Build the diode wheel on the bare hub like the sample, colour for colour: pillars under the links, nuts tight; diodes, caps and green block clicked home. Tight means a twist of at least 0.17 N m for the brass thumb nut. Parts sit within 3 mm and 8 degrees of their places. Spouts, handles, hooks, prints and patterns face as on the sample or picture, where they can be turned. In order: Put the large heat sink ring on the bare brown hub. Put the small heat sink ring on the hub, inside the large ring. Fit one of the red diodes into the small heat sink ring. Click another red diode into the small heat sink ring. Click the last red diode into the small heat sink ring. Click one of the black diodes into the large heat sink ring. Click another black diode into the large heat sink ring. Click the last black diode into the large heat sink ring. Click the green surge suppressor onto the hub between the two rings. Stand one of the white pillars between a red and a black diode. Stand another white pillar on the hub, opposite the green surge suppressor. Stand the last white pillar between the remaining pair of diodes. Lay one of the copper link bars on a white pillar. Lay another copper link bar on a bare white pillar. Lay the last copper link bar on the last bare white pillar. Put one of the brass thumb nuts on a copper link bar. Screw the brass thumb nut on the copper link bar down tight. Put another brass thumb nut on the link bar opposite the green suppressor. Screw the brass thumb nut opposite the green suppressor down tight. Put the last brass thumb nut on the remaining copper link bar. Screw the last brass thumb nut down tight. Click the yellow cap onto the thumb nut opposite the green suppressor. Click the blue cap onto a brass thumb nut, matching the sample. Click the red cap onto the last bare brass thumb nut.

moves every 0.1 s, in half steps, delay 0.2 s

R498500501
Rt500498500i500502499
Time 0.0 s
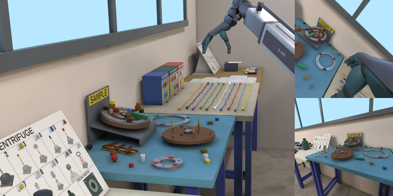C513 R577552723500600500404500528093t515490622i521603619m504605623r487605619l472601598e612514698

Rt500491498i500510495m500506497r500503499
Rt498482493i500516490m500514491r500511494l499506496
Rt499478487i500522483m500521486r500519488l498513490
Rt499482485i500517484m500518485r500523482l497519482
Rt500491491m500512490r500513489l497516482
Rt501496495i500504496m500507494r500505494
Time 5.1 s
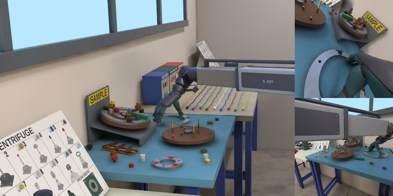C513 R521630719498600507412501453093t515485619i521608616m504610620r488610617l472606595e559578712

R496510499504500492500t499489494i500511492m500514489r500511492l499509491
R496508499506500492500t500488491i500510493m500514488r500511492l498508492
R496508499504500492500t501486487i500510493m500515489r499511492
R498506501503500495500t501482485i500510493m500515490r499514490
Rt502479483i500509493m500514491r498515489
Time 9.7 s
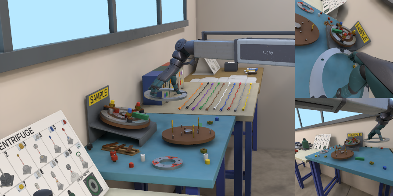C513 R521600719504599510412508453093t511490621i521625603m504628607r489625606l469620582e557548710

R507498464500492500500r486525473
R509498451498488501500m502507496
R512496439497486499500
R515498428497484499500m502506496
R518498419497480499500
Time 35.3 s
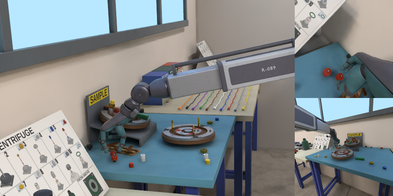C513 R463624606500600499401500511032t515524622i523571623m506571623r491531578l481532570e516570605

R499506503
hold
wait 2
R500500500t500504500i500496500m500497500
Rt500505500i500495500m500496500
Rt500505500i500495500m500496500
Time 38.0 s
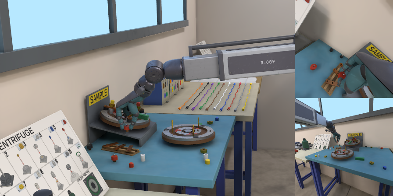C513 R477606615499600499410500543015t515533621i524563623m506563623r492528567l484531558e531553604

R606496573501576497500
R606504573502576499500
R604514574501576497500
R592526565499568498500
R572540552499554498500
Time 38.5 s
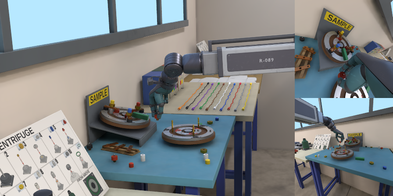C513 R505601634498600498460501592014t515533621i524562623m506563622r492528564l483531557e547551608

R550546536501538497500
R528546520501522497500
R512538511501510497500
R504528505t501513495i499493498m500493497
R499518503t501512496i499494498
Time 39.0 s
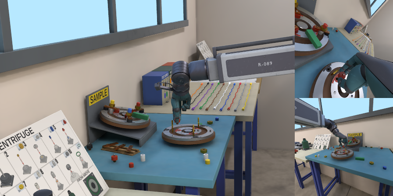C513 R525611648498600499510501600014t515533621i524562623m506563622r492528564l483531557e552558615

R498510501t501511497i499495499m500494498
hold
R501502502
hold
hold
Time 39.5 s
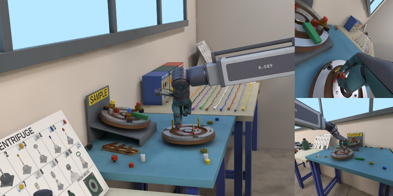C513 R526616649498600500511500599015t515533622i524563623m506563623r492528564l483531557e551562615

hold
R498500501
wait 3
R499502503
R500506500501500502500
R500508500
R499508503
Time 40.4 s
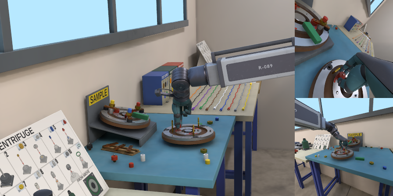C513 R526616649498600500511500599015t515533622i524563623m506563623r492528564l483531557e551562615

R499508503
R498510501t501512496i499494498m500493497
R498512501t501514495i499493498m500492497
R499514503t501515494i498492498m500491497
R499516503t501516494
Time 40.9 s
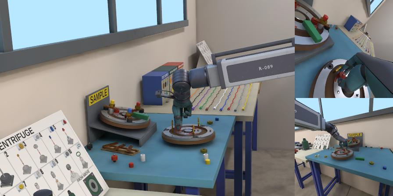C513 R526617649498600500511500599015t515533622i524562623m506563623r492528564l483531557e552563615

R498518501i498491498
R498518501
R498518501
Rt502516494i499492498
hold
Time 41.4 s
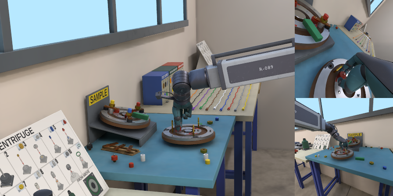C513 R526619649497600501511500599014t515533621i523562623m507563623r492528564l483531557e551565615

hold
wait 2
R499508503t501508497i499496499m500496498r500500499
R499502503t500500501i499500500m500500501r500500501l500500501
R498502501t500499500i500501500m500501500r499500500l500500499
Rr500500499l501500500
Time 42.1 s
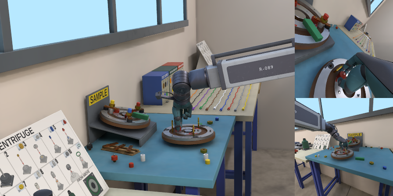C513 R526619649498600500511500599015t516533621i524563623m507563622r492528564l483531557e551565615

Rt500500499i500501500m500501499r500500499l501500500
R501502502t500499500i500501500m500501500
R501498502t500497500i500503500m500503500
R499492503499500498500
R499484503r500500502l500500502
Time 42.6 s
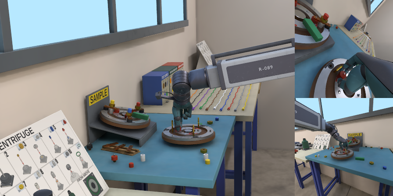C513 R526619649498600500511500599019t515531621i524565623m507565623r492528565l483531556e552564615

R499478503499500498500i500501500m500501500r499501506l499500508
R499478503t500499501i500501500l499500507
R499484503499500498500t500498501r499502508l499502509
Rr500502506
R499498503l500501506
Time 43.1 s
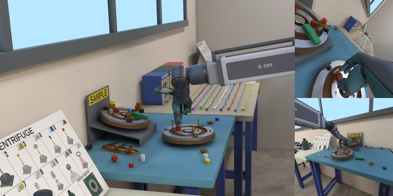C513 R526614649499600500511500599025t515528622i524568623m507568623r492529571l482530563e551561615

Rr500501503l500501504
Rl500501502
Rl501501501
Rl501500501
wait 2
Rt500503500i500497500m500497500
Rt500505500i500495500m500495500
Ri500495500
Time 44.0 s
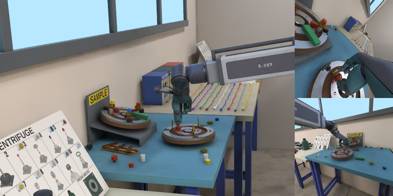C513 R526613649499600500511500599026t515527622i524568623m507568623r492531578l482532570e551560615

Rt500504500i500494499m500495500
Rt500504500i500495499m500495500
Rt500504500m500495500
Rt500504500m500495500
Rt500504500m500495500
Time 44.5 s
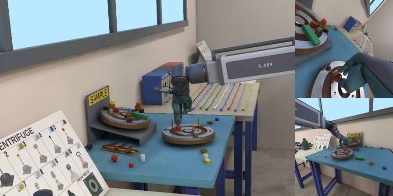C513 R526613649499600500511500599012t515533622i524560622m507561623r492531578l482532570e551560615

Rt500504500m500495500
Rt500504500m500495500
Rt499504500i500502501
Rt499504500i500505501
Rt500502499i500502500m499498499
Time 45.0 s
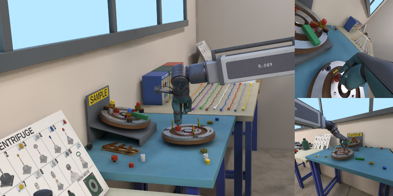C513 R526613649499600500511500599002t516539622i524559622m507553623r492531578l482532570e551560615

Rt501508497i499496500m499495498r500499497l501500498
R500502500t502514493i499492498m499492496r500499496l501499496
R500504500t502517492i499492498m499491495r500499496l502499496
R499508503t500506498i500499500m500495498r500499496l502499496
R499512503t499498501i500503501m500499500r500499496l501499496
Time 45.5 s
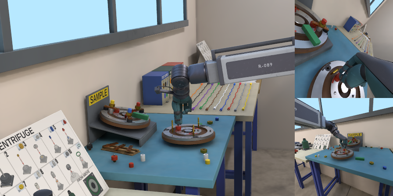C513 R526613649499600500511500599000t516546620i523557622m506550622r492530576l482531567e551560615

R499516503t499500500i500501500m500498499r500499496
R498522501t499507497i499495499m499494497r500499496l500500498
R498524501t500510496i499492498m499491495r500499496l501500498
R498524501t500508496i499494498m499492496r500499496l501500497
R498526501t500509496i499494498m500494497r500499496
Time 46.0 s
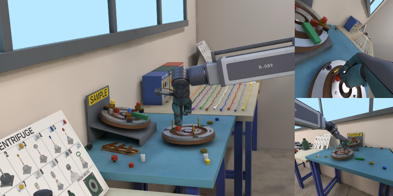C513 R526615649499600500511500599000t517549618i523559622m506549622r492529571l483530562e551561615

R498528501m500493497r500500496l500500498
R497528503l500501498
R497528503
Rr500500497
Rt499501501i499495499m500502501
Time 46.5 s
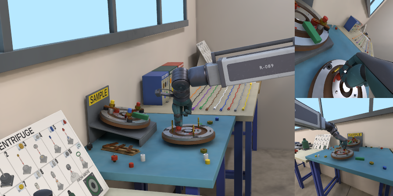C513 R526616649499600500511500599000t517551617i524559622m506544619r492528566l483530558e551562615

Rt497495503i499497499m501505503r500501499l501500502
Rr499501502l501500504
R502524506r499501503l500500505
Rr499501503l500500505
hold
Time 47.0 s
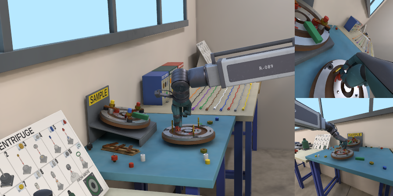C513 R526617648499600501511499599000t519553616i524561622m505541618r492529566l483531558e550563615

hold
R504512505t497494504i499498500m501507504r500500501l500500502
R504502505t497485506i499503501m501516505r500501503l500500502
R503496501t496475506i500508501m502521504r500500505l500500502
R500492494497500499500t496473505i500510500m501523504r500500505l500501502
R495492478497498499500t495473505m501526505r500501505l500502507
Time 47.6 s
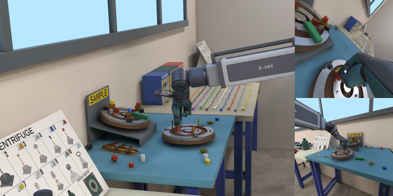C513 R526616649499600501511500599000t519551617i524561622m505543618r492530572l482531563e551562615

R490492463500496500500i500504500m500520502
R485494446500492500500t499496500m500508500
R478498432500490500500t500502500m499500500
R464500415498488501500m500496500r500500499
R454500403497486499500
